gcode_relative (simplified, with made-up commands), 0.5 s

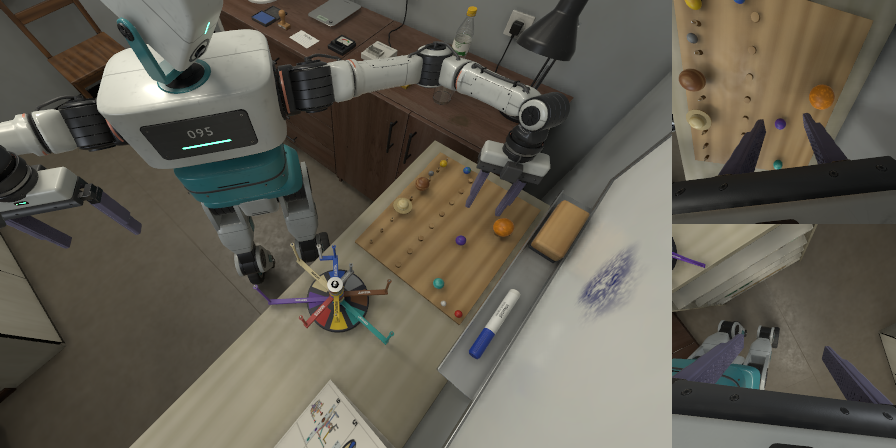R 283 -233 275, 0 0 -100, 0 -100 0, 128. L 314 613 122, 16 -12 -98, 54 84 -1, 61. Base. Camera 636 200 785, -47 5 -88, 19 98 -5

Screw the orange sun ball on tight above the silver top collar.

T2 G91 G1 X35.3 Y61.0 Z-41.2 A-0.6 B-0.9 C0.7 S61.4
